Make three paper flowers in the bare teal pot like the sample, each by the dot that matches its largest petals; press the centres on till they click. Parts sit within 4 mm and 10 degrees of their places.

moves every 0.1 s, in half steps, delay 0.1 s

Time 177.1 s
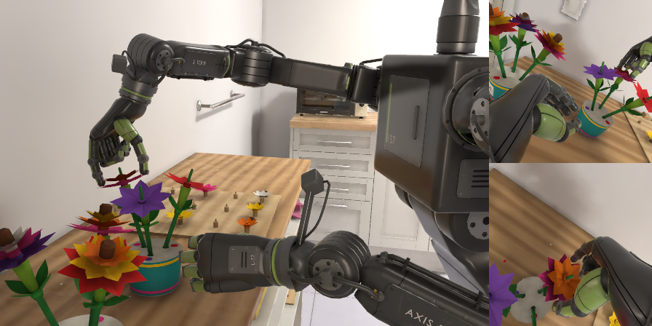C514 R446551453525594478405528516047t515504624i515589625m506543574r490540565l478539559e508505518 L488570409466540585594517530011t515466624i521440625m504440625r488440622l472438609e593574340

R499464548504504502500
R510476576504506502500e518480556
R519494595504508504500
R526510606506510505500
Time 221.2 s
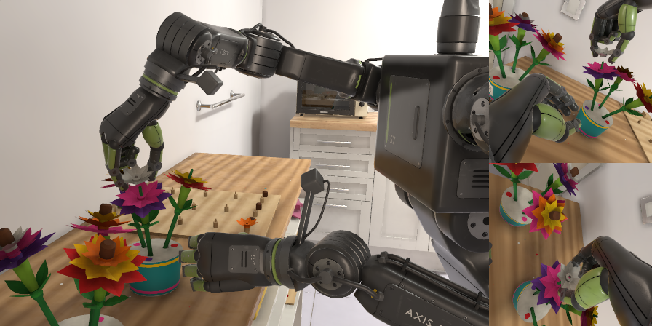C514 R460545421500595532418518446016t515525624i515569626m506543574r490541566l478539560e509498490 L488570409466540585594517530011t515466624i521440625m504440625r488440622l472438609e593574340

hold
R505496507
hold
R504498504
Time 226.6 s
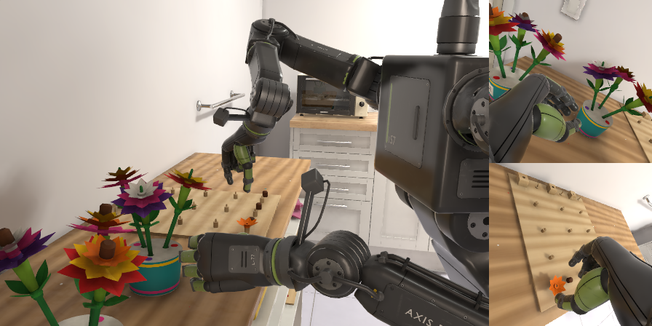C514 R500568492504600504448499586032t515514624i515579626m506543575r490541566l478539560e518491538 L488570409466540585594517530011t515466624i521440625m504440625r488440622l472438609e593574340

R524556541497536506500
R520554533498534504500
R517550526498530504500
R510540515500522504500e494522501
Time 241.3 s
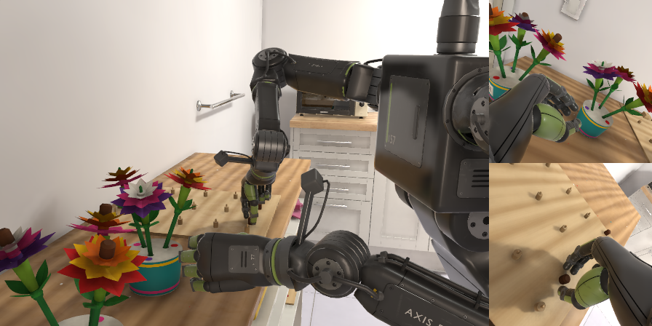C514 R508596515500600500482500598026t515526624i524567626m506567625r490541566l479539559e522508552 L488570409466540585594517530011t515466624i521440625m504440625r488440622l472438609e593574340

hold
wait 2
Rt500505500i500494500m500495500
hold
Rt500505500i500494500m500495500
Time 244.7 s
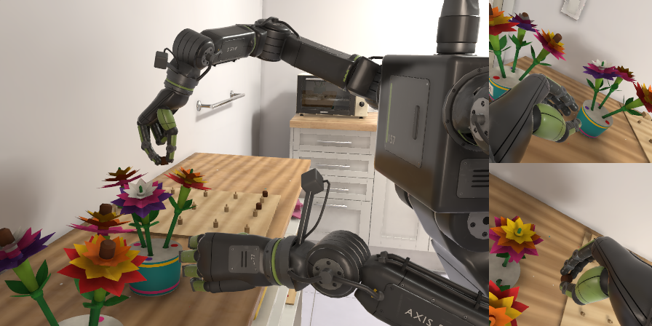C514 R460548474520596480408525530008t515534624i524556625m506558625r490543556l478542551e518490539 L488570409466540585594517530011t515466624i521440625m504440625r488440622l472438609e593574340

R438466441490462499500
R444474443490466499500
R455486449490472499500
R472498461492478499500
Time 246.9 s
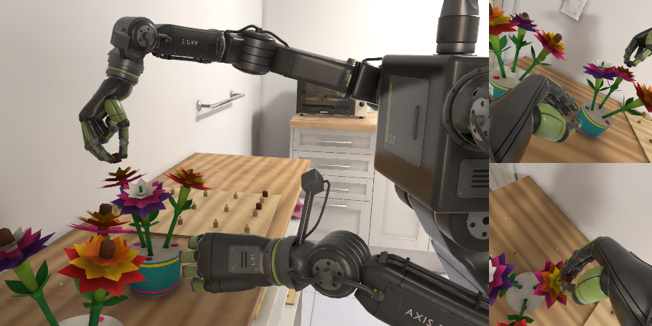C514 R443543454533593483406531489008t515534624i524556625m506558625r490543556l478542551e509498515 L488570409466540585594517530011t515466624i521440625m504440625r488440622l472438609e593574340

R504504500
R504506502
R506506503
R506506501
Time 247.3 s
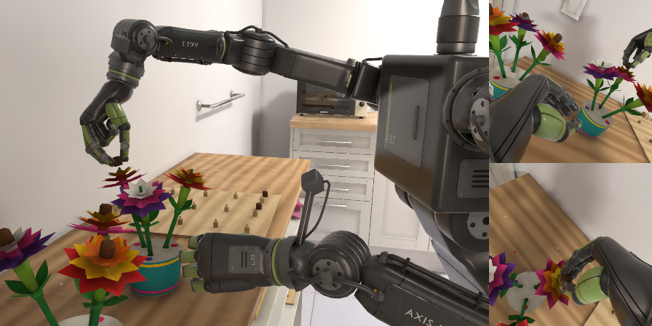C514 R444544453533593484406531489008t515534624i524556625m506558625r490543556l478542551e509498515 L488570409466540585594517530011t515466624i521440625m504440625r488440622l472438609e593574340

R506506499t502509497i498495498
R506508499
hold
hold
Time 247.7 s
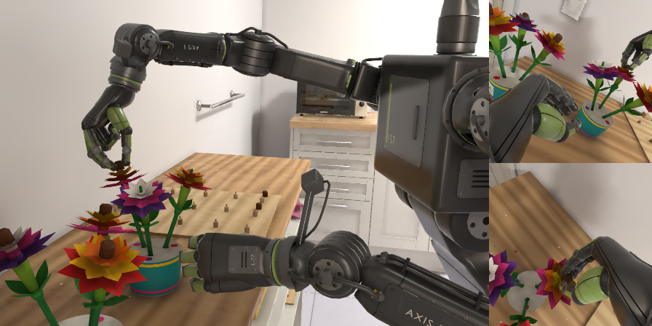C514 R444546453533593484406531489008t516534624i524556625m506558625r490543556l478542551e509499516 L488570409466540585594517530011t515466624i521440625m504440625r488440622l472438609e593574340

hold
Rt500505499i500497499m500498499
Rt499500500i500499500m500500501
Rt500498500i500502500m500502500
Rt500496500i500504500m500504500
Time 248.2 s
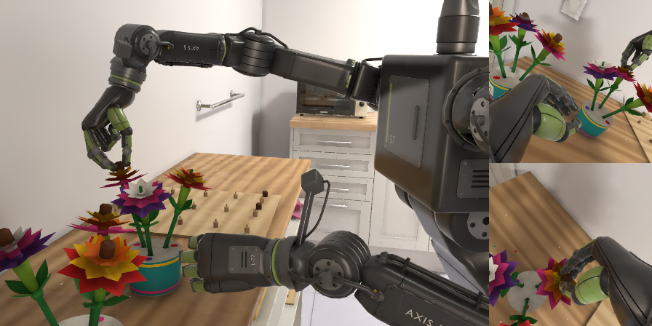C514 R444546453533593484406531489009t516533624i524556625m506558625r490543556l478542551e509499516 L488570409466540585594517530011t515466624i521440625m504440625r488440622l472438609e593574340

Rt500494500i500509500m500507500r500499502l500499501
Ri500508500m500506500r500497503l501498505
Rt500498500r500498506l500499503
Rr500499504l501498505
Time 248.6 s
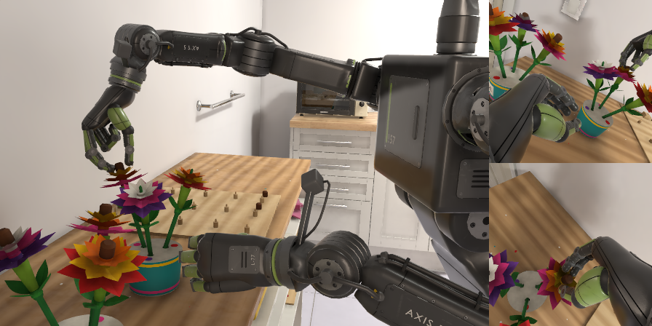C514 R444546453533593484406531489022t515528624i524564625m506565626r490541558l478541552e509499516 L488570409466540585594517530011t515466624i521440625m504440625r488440622l472438609e593574340

R499490506l500500503
R495472509r500500502l500500503
R501462528r500500502l500500502
R520466559r500500502e516478552
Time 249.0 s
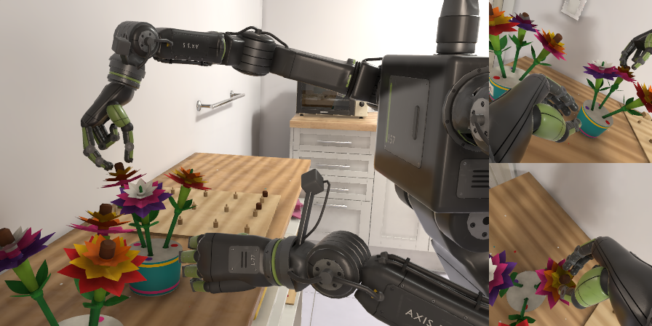C514 R444544453533593484406531489023t515528624i524566625m506566625r490540562l478540557e509498515 L488570409466540585594517530011t515466624i521440625m504440625r488440622l472438609e593574340

R538480587r500500502
R551494600r500500502l501500501
R557506601r500500502
R559516599502500502500l500499501
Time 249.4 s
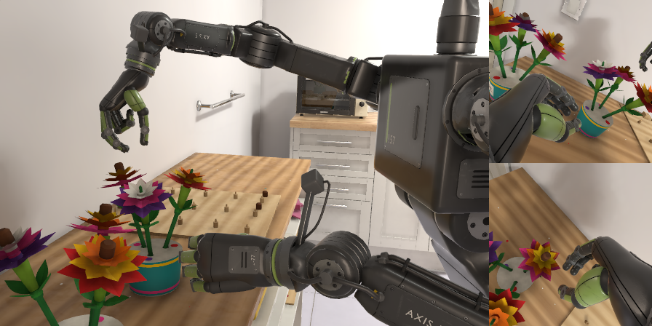C514 R450540469532593484405531489023t515528624i524566625m506566625r490540565l478540559e514494532 L488570409466540585594517530011t515466624i521440625m504440625r488440622l472438609e593574340

R560522595505500507500
R560526593505500509500
R560530591505498509500
R560534589505498509500e574520579
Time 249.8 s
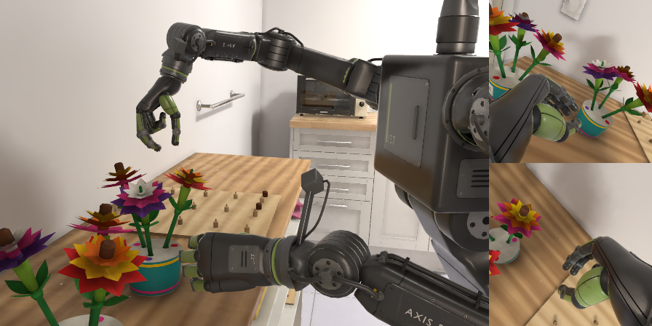C514 R462544490527595486404526490023t515528624i524566625m506566625r490540566l478539560e526497555 L488570409466540585594517530011t515466624i521440625m504440625r488440622l472438609e593574340

R561538587505500509500
R563542584505500509500
R565546582505500509500
R566548578505500511500
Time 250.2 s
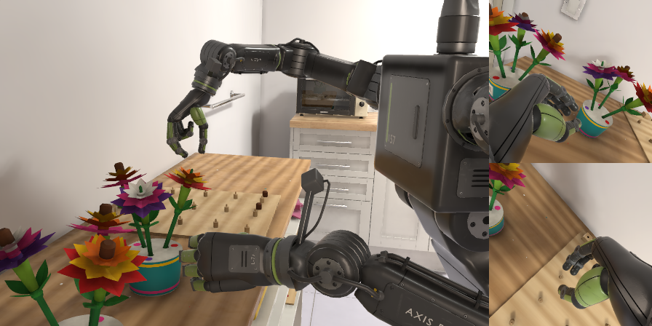C514 R475553509521597489402520491023t515528624i524566625m506566625r490540566l478539560e544503571 L488570409466540585594517530011t515466624i521440625m504440625r488440622l472438609e593574340

R566550574505500511500
R567554570507500509500
R569556566507500509500
R569558562505500511500
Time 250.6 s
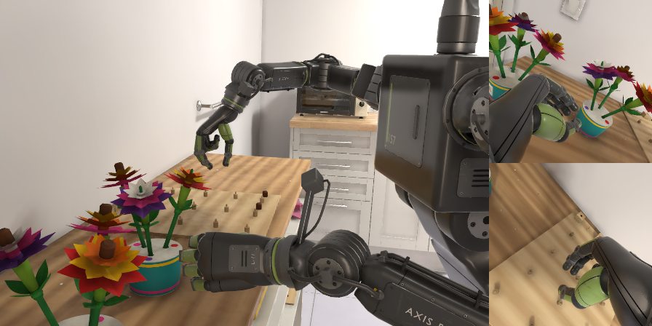C514 R488565526513599493401512491023t515528624i524566625m506566625r490540566l478539560e565513581 L488570409466540585594517530011t515466624i521440625m504440625r488440622l472438609e593574340

R572560558505500511500
R577560553505500511500
R570554542505500509500e604532492
R559544529503500506500e584526487
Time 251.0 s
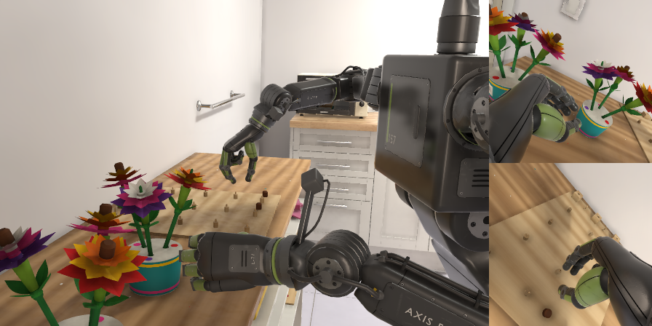C514 R503578539505600497400505492023t515528624i524566625m506566625r490540566l478539560e589520584 L488570409466540585594517530011t515466624i521440625m504440625r488440622l472438609e593574340

R542532517501500506500e564510489
R529524509502500504500e539504490
R515514506
R506506501
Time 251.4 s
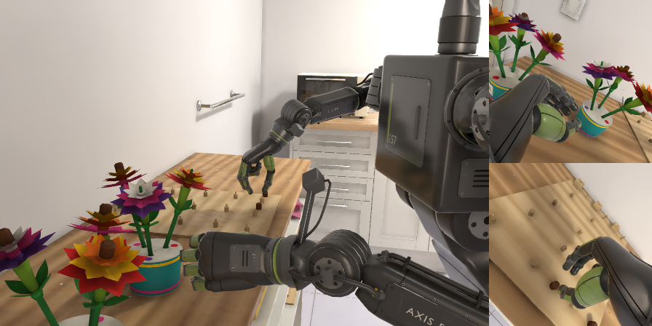C514 R513586545500600499400500492023t515528624i524566625m506566625r490540566l478539560e604524581 L488570409466540585594517530011t515466624i521440625m504440625r488440622l472438609e593574340

hold
R500498498
hold
hold
hold
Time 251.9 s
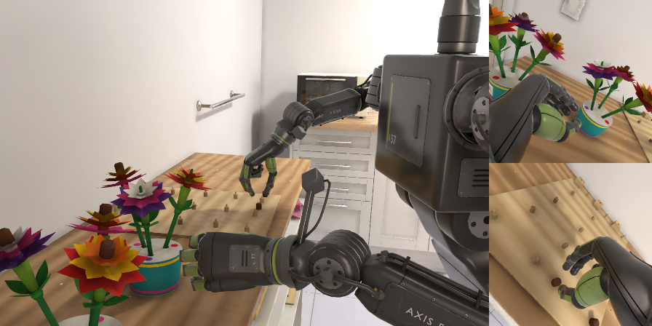C514 R514587545500600499400500492023t515528624i524566625m506566625r490540566l478539560e605524581 L488570409466540585594517530011t515466624i521440625m504440625r488440622l472438609e593574340

R498498496
hold
hold
hold
R502510500t500499500i500501500m500501500
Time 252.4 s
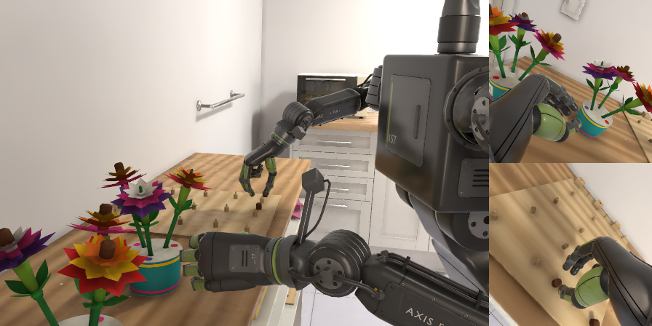C514 R514587544500600499400500492023t515528624i524566625m506566625r490540566l478539560e604524581 L488570409466540585594517530011t515466624i521440625m504440625r488440622l472438609e593574340

R502524500
R502532500502500500500
R500530500e483490504
R500524500e483488504
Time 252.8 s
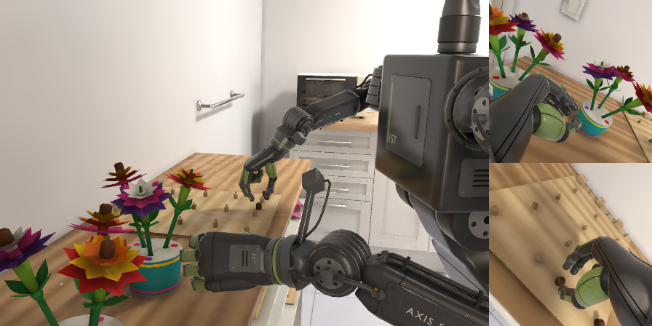C514 R514592545500600500400500492025t515527624i524567625m506567625r490540566l478539560e603524582 L488570409466540585594517530011t515466624i521440625m504440625r488440622l472438609e593574340

R500518498
hold
hold
R502498500
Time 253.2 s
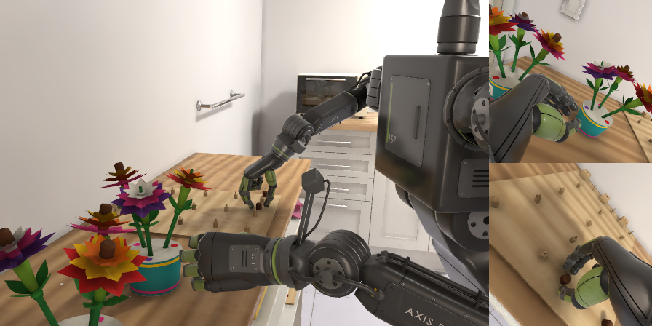C514 R514596545500600500400500492025t515527624i524567625m506567625r490540566l478539560e601522582 L488570409466540585594517530011t515466624i521440625m504440625r488440622l472438609e593574340

hold
Rt500505500i500495500m500495500
hold
Rt500505500i500495500m500495500
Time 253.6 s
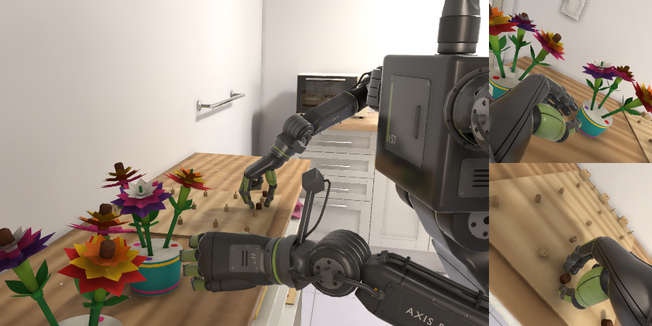C514 R514596545500600500400500492023t515528624i524566625m506566625r490540566l478539560e601522582 L488570409466540585594517530011t515466624i521440625m504440625r488440622l472438609e593574340

Rt500504500i500495500m500495500
Rt500504500i500495500m500495500
Rt500504500i500494500m500495500
Rt499500500i500498500m500494500
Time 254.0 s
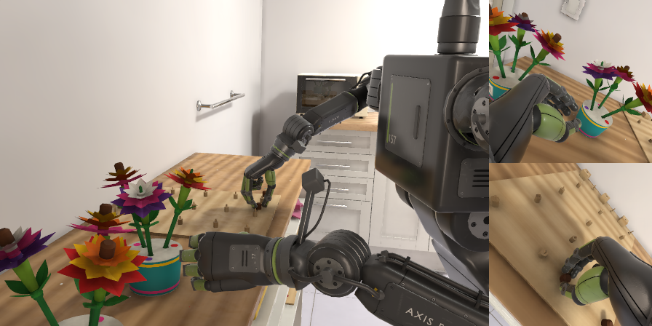C514 R514596545500600500400500492011t515533625i524560626m506559626r490540566l478539560e601522582 L488570409466540585594517530011t515466624i521440625m504440625r488440622l472438609e593574340

Rt500504499i499498499m500498499
Rt501509497i499497498m500498498r500500498l501501498
Rt501510497r500500497
R500496498t500507498r500500497l501501497
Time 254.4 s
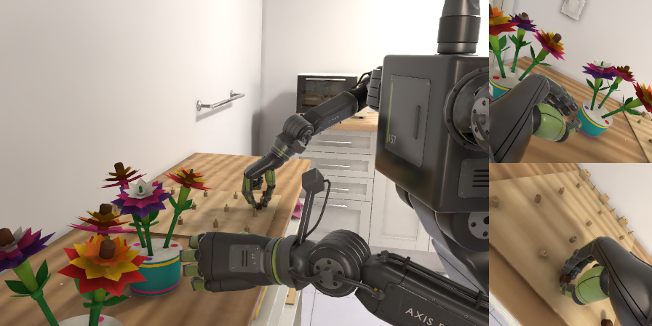C514 R514596545500600500400500492009t515533625i524558625m506557626r490540566l478539559e601522582 L488570409466540585594517530011t515466624i521440625m504440625r488440622l472438609e593574340

R500482498r500500497
R498464498r500500497l500500498
R491448493502498500500r500500497l500500498
R476444485504494498500
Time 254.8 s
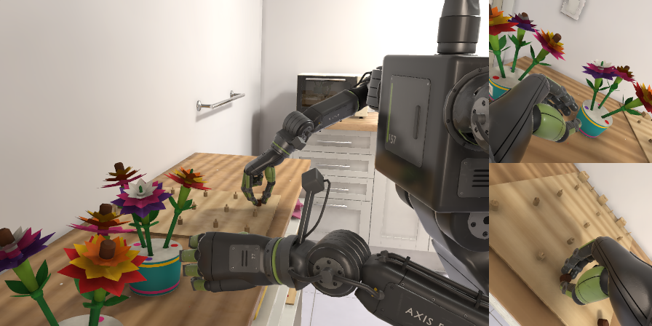C514 R514592545500600500400500492009t515534624i524558625m506558625r490540562l479540556e602522582 L488570409466540585594517530011t515466624i521440625m504440625r488440622l472438609e593574340

R446462466504490498500t501506498m500496498r500501498l500501498
R419486447506488497500l500501498
R409496433508488497500
R412496428508488497500t501507498r499501499
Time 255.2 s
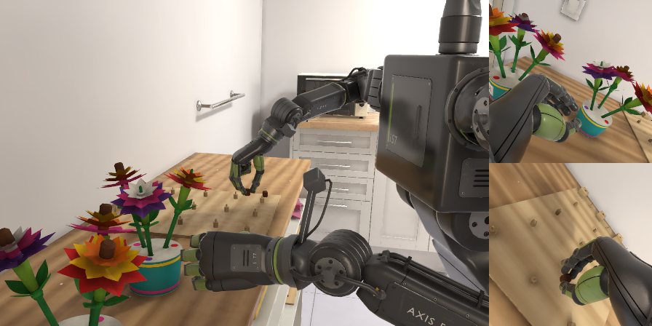C514 R503585538501600504401502486009t515534624i524558625m506558625r490541559l479541554e587520584 L488570409466540585594517530011t515466624i521440625m504440625r488440622l472438609e593574340

R420486423508488499500i499496499r499501499l500500499
R429472417508488499500t501508498r500501498e375472464
R439460417508488499500r500501498l500501499e388464457
R447450416508488499500l500501499
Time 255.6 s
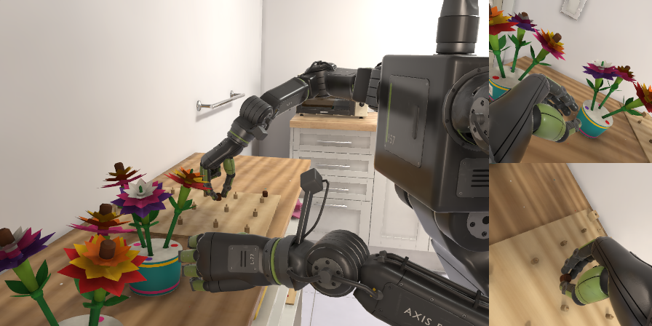C514 R485582522503599510403505477009t515534624i524558625m506558625r490542558l478541552e557515579 L488570409466541585594517530011t515466624i521440625m504440625r488440622l472438609e593574340

R455444414508488499500r500501499
R461436415506488499500
R467434414506488499500
R473432414508486499500
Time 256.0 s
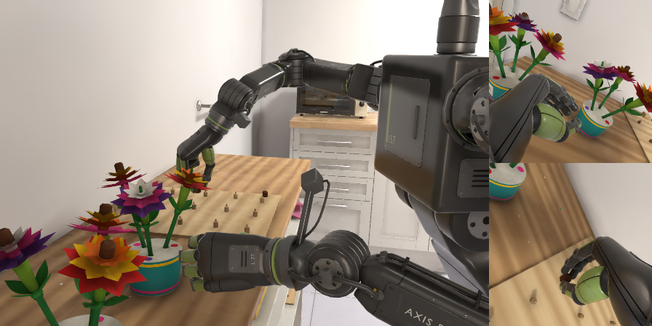C514 R475570503503599515405508469008t516534624i524558625m506558625r490543556l478542551e537507567 L488570409466540585594517530011t515466624i521440625m504440625r488440622l472438609e593574340

R478430413508486497500
R482430411506488497500e446448421
R484432410506488499500e453452420
R486434410508488499500e457460417
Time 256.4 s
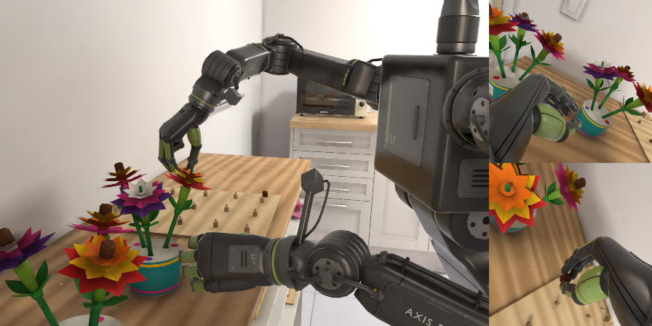C514 R469556484504598521409512460008t516534624i524558625m506558625r490543556l478542551e524498552 L488570409466540585594517530011t515466624i521440625m504440625r488440622l472438609e593574340

R488440408508488499500e462464411
R489442404506488499500
R489450400506488499500
R489456398506486499500
